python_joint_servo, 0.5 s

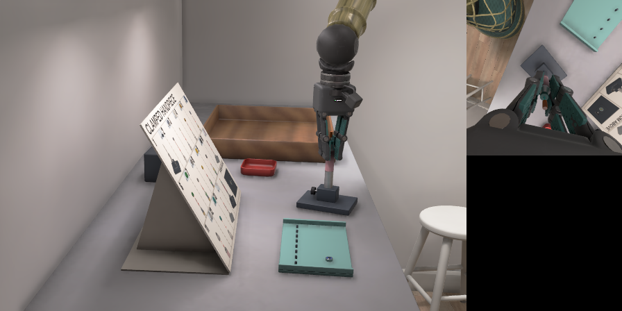R joints 141 50 24 125 -75 -57 -35, 588 -316 134, 0 -1 -100, 100 -5 0, 14. Torso joints 645. Camera 1080 919 497, -21 -94 -28, -98 21 2
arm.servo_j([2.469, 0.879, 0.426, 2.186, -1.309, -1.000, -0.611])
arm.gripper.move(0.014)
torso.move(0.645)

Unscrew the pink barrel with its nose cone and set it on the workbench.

arm.servo_j([2.421, 0.945, 0.505, 2.185, -1.344, -1.068, -1.630])
arm.gripper.move(0.009)
